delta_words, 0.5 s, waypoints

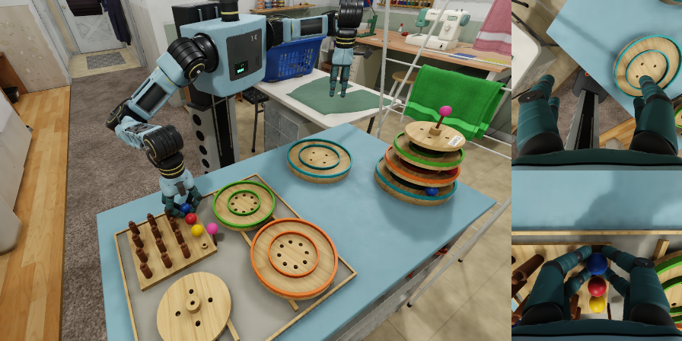R -219 516 471, 0 100 0, 84 0 54, 13, tips 19 -14 131, 19 15 131, -19 15 131, -19 -15 131. L 287 331 881, 0 100 0, -23 0 -97, 112, tips 19 66 131, 19 -66 131, -19 -66 131, -19 66 131. Base. Camera 555, -2 63 77, 100 3 0

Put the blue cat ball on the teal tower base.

R right 7 up 32 away 3 ccw 1 close 13t500505498i500493497m500493497r500507497 L right 0
